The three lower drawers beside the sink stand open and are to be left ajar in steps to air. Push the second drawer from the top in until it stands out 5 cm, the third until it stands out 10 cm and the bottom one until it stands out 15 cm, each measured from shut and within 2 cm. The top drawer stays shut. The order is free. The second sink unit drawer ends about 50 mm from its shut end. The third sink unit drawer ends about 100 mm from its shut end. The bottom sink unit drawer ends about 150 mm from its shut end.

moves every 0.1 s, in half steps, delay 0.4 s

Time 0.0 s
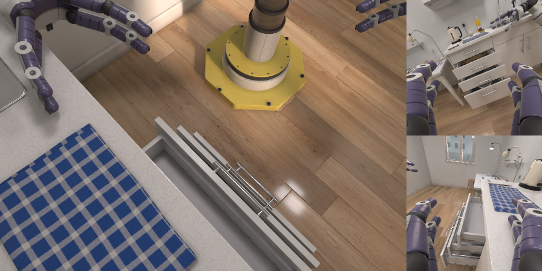C565 R451623348570519431432489428202t529383735i529616735m471616735r471384735e390694485 L623629379421518441450536578202t529617735i529383734m471383734r471617734e732717466

hold
R509496499501502502500
R522488500505508504500
R542480501510514508500
R558474499512520511500
R571474497515524511500
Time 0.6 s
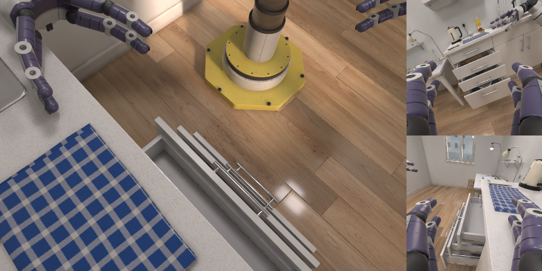C565 R451623348570519431432489428202t529383735i529616735m471616735r471384735e390694485 L623629379421518441450536578202t529617735i529383734m471383734r471617734e732717466

R578478497517528510500
R583486497518530512500
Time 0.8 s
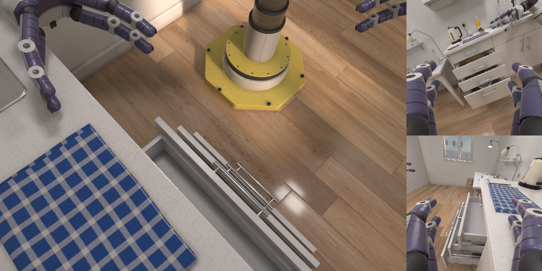C565 R454622348567522429429490430202t529383735i529616735m471616735r471384735e389693485 L623629379421518441450536578202t529617735i529383734m471383734r471617734e732717466

R583492497517530510500
R580502493517528508500
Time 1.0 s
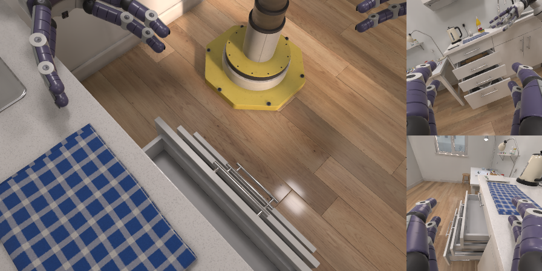C565 R461619347560528425424490436202t529383735i529617735m471617735r471384735e385686484 L623629379421518441450536578202t529617735i529383734m471383734r471617734e732717466

R575508492513524505500
R571514490513524505500
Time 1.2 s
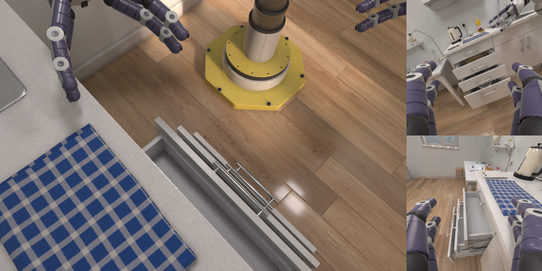C565 R469617347550536421417492444202t529383735i529617735m471617735r471383735e381675481 L623629379421518441450536578202t529617735i529383734m471383734r471617734e732717466

R565518492514522503500
R562522491514522503500
